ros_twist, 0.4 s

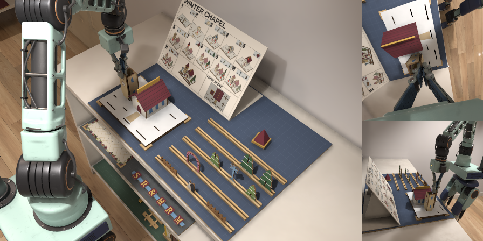R 454 341 987, 0 0 -100, -100 0 0, 3. Base. Camera -45 -543 1914, 42 48 -77, 75 -66 0

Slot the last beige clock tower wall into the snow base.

twist: {linear: {x: 0.010, y: 0.000, z: -0.010}, angular: {x: 0.00, y: 0.00, z: 0.00}}
gripper: {position: 0.000}
cmd_vel: {linear: {x: 0.000, y: 0.000}, angular: {z: 0.000}}
